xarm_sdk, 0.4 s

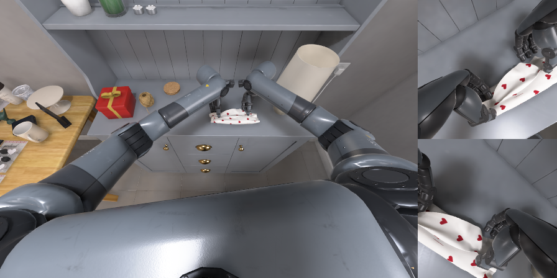R 573 -274 914, -50 7 -86, 85 -11 -51, 52, tips 17 12 124, 27 81 125, 6 82 125, -16 81 121. L 561 -118 931, -50 -12 -86, -86 12 49, 23, tips 17 -27 123, 25 -66 125, 6 -67 125, -14 -66 121. Base. Camera 114 -9 1503, 47 -6 -88, -13 -99 0
right.set_servo_cartesian([572.5, -274.4, 914.4, -149.6, -0.2, 82.4])
right.set_gripper_position(463)
right.move_thumb(16.7, 12.5, 123.8)
right.move_index(26.7, 80.9, 124.7)
right.move_middle(5.6, 81.6, 124.9)
right.move_ring(-15.6, 80.8, 120.8)
left.set_servo_cartesian([560.6, -118.3, 930.7, 150.2, -9.7, -92.6])
left.set_gripper_position(201)
left.move_thumb(17.0, -27.5, 123.5)
left.move_index(25.2, -65.8, 124.6)
left.move_middle(5.6, -67.5, 124.6)
left.move_ring(-14.3, -66.0, 121.0)
base.move(0.0, 0.0, 0.0)

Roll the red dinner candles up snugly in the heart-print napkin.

right.set_servo_cartesian([572.4, -274.1, 914.6, -149.6, -0.2, 82.4])
right.set_gripper_position(458)
right.move_thumb(16.6, 12.8, 123.8)
right.move_index(26.7, 80.7, 124.7)
right.move_middle(5.6, 82.1, 124.8)
right.move_ring(-15.7, 80.6, 120.8)
left.set_servo_cartesian([561.8, -118.1, 926.8, 154.9, -10.0, -93.5])
left.set_gripper_position(114)
left.move_thumb(17.0, -32.7, 122.5)
left.move_index(25.2, -60.8, 124.6)
left.move_middle(5.6, -63.3, 123.7)
left.move_ring(-14.0, -58.3, 121.0)
